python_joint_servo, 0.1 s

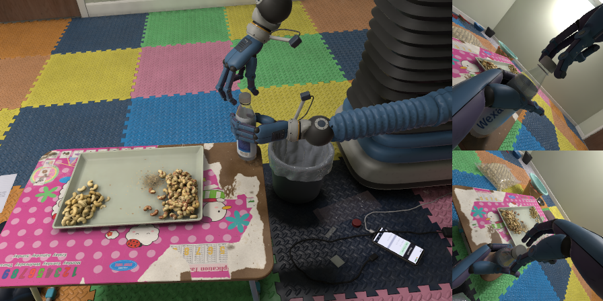R joints 87 7 -100 91 -143 65 -105, 697 248 519, -1 1 -100, 91 41 -1, 56, tips 15 6 144, 24 77 142, 6 77 142, -9 32 70. L joints 5 0 5 96 113 -13 -22, 713 213 429, 71 -71 3, -71 -71 -2, 21, tips 19 -20 148, 23 -62 139, 5 -50 139, -10 -58 138. Torso joints 166. Camera 784 1078 1077, -3 -74 -67, -100 8 -5
right.servo_j([1.523, 0.122, -1.744, 1.592, -2.493, 1.130, -1.834])
right.gripper.move(0.056)
right.move_thumb(0.015, 0.006, 0.144)
right.move_index(0.024, 0.077, 0.142)
right.move_middle(0.006, 0.077, 0.142)
right.move_ring(-0.009, 0.032, 0.070)
left.servo_j([0.088, 0.006, 0.079, 1.669, 1.970, -0.233, -0.381])
left.gripper.move(0.021)
left.move_thumb(0.019, -0.020, 0.148)
left.move_index(0.023, -0.062, 0.139)
left.move_middle(0.005, -0.050, 0.139)
left.move_ring(-0.010, -0.058, 0.138)
torso.move(0.166)

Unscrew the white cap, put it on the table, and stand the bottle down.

right.servo_j([1.487, 0.041, -1.712, 1.542, -2.542, 1.461, -1.453])
right.move_thumb(0.015, 0.006, 0.143)
right.move_index(0.023, 0.078, 0.142)
right.move_middle(0.006, 0.077, 0.143)
left.servo_j([0.089, -0.011, 0.096, 1.656, 1.982, -0.256, -0.393])
left.gripper.move(0.006)
left.move_thumb(0.016, -0.037, 0.146)
left.move_index(0.021, -0.053, 0.137)
left.move_middle(0.005, -0.046, 0.137)
left.move_ring(-0.010, -0.056, 0.137)
